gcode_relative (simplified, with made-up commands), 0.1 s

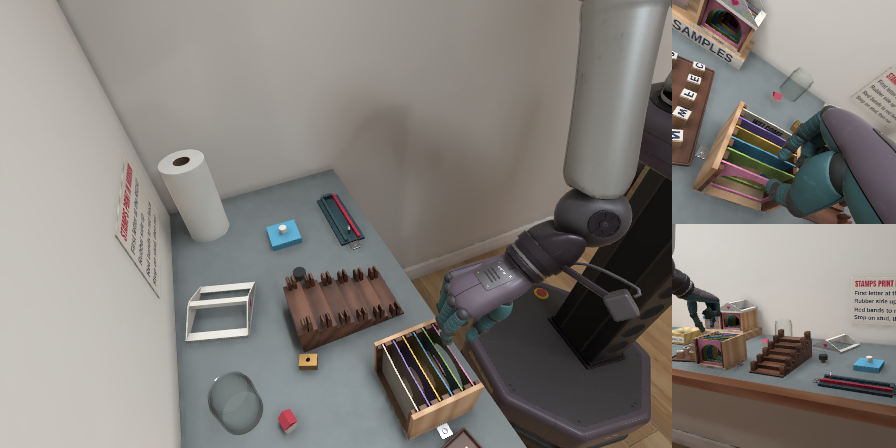R 543 178 138, 16 2 -99, 99 0 16, 12, tips 15 28 124, 15 66 125, 6 44 74, -10 40 66, -21 39 59. Base. Camera 752 406 628, -12 -72 -68, -97 23 -7

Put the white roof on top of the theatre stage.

G91 G1 X0.4 Y0.0 Z9.5 A0.0 B0.0 C0.0 S13.9
